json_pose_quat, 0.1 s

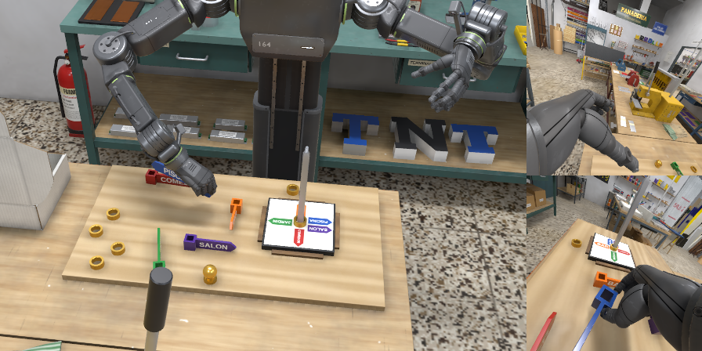R 454 -175 88, -25 11 -96, 40 92 0, 12, tips 14 22 104, 12 56 105, 5 37 54, -8 34 49, -18 34 44. L 545 301 496, 23 -80 -55, -96 -28 0, 81, tips 13 10 103, 18 -89 104, 3 -89 105, -11 -90 102, -24 -88 86. Base. Camera 1658 74 1154, -77 -6 -64, -11 99 3
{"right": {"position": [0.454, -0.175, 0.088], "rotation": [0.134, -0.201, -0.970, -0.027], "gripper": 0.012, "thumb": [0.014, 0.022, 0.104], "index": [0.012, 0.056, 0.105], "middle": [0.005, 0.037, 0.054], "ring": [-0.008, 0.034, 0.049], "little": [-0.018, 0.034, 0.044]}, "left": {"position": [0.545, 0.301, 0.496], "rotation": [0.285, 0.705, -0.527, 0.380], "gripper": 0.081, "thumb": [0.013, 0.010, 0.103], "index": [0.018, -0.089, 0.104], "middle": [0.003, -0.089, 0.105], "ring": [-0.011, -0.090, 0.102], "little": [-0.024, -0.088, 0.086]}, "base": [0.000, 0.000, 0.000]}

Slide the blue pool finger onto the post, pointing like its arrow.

{"right": {"position": [0.452, -0.176, 0.093], "rotation": [0.130, -0.313, -0.940, -0.042], "gripper": 0.000, "thumb": [0.017, 0.048, 0.094], "index": [0.018, 0.030, 0.095], "middle": [0.005, 0.037, 0.053], "ring": [-0.008, 0.035, 0.048]}}
